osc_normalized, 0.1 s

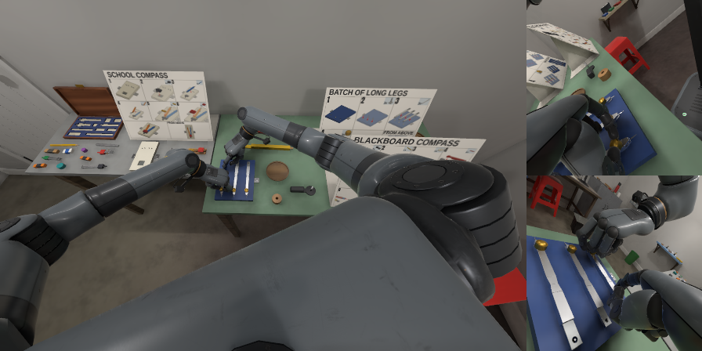R 564 -88 21, -2 14 -99, -14 98 14, 0, tips 35 77 94, 30 110 120, 6 40 65, -13 38 59. L 454 9 24, 1 0 -100, 41 91 0, 3, tips 17 -32 107, 25 -57 109, 6 -45 63, -14 -43 57. Base. Head -24 61. Camera 109 -26 696, 44 -19 -88, -40 -92 0

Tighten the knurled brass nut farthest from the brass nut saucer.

[0.000, 0.000, 0.000, 0.000, 0.000, 0.000, 1.00, 0.000, 0.000, 0.000, 0.000, -0.007, -0.004, 0.000, 0.000, 0.000, 0.000, 0.000, 0.000, 0.000, 0.000, 0.000, 0.000, 0.002, -0.192, 1.00, 0.000, 0.000, 0.000, 0.000, 0.000, 0.000, 0.000, 0.000, 0.000, 0.000, 0.000, 0.000, 0.000, 0.000, 0.000, 0.000, 0.000]
